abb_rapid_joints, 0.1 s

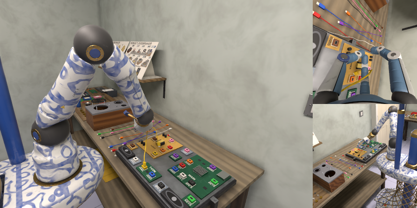R joints 63 31 50 135 70 31 -84, 469 69 172, 42 69 -59, 89 -19 41, 11, tips 0 -9 147, 21 12 147, -7 4 146. Torso joints 564. Base. Camera 17 -637 588, 57 75 -33, 80 -60 2
MoveAbsJ [62.9,31.5,49.7,134.6,70.3,31.0,-84.0], vmax, fine, tool0;
g_MoveTo 11.3;
Set_thumb [0.0,-8.6,146.8];
Set_index [21.2,12.3,146.5];
Set_middle [-6.8,3.8,146.0];
Set_torso [564.0];
Set_base [0.0,0.0,0.0];

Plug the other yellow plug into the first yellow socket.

MoveAbsJ [59.6,32.0,52.1,133.3,74.0,28.2,-83.4], vmax, fine, tool0;
g_MoveTo 9.9;
Set_thumb [0.0,-7.7,146.4];
Set_index [20.8,12.2,146.4];
Set_middle [-5.1,2.6,145.8];
Set_base [-0.1,0.0,0.0];
